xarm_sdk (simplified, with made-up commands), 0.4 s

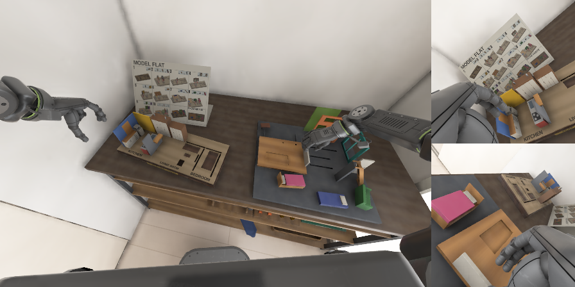R 496 -429 97, 7 -2 -100, 8 100 -1, 26, tips 13 20 104, 18 58 105, 4 58 105, -11 59 103, -24 61 92. L 442 309 329, -1 0 -100, -99 17 1, 62, tips 13 -2 104, 20 -76 105, 5 -76 105, -8 -34 55, -18 -33 50. Base. Camera 128 -4 641, 61 -3 -79, -6 -100 0
right.set_servo_cartesian([496.3, -429.2, 96.6, -179.2, 3.8, 175.7])
right.set_gripper_position(276)
right.move_thumb(12.5, 19.7, 104.2)
right.move_index(17.7, 58.5, 105.2)
right.move_middle(3.8, 58.4, 104.9)
right.move_ring(-10.8, 59.0, 102.5)
right.move_little(-23.5, 60.9, 91.6)
left.set_servo_cartesian([442.3, 308.9, 329.2, 179.7, -0.1, -99.8])
left.set_gripper_position(655)
left.move_thumb(12.8, -1.6, 104.4)
left.move_index(20.1, -76.4, 105.4)
left.move_middle(5.3, -76.3, 105.0)
left.move_ring(-8.0, -33.5, 55.3)
left.move_little(-17.6, -32.7, 50.1)
base.move(0.0, 0.0, 0.0)

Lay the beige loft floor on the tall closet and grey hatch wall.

right.set_servo_cartesian([496.1, -429.6, 53.1, -179.2, 3.8, 175.6])
right.set_gripper_position(271)
right.move_thumb(11.9, 20.0, 104.2)
right.move_index(17.7, 58.6, 105.2)
right.move_middle(3.8, 58.3, 105.0)
right.move_little(-23.5, 60.8, 91.6)
left.set_servo_cartesian([442.5, 308.9, 329.1, 179.7, -0.1, -99.7])
left.set_gripper_position(650)
left.move_thumb(12.8, -2.6, 104.4)
left.move_index(20.0, -76.1, 105.3)
left.move_middle(5.3, -76.4, 105.0)
left.move_little(-17.4, -32.7, 50.1)
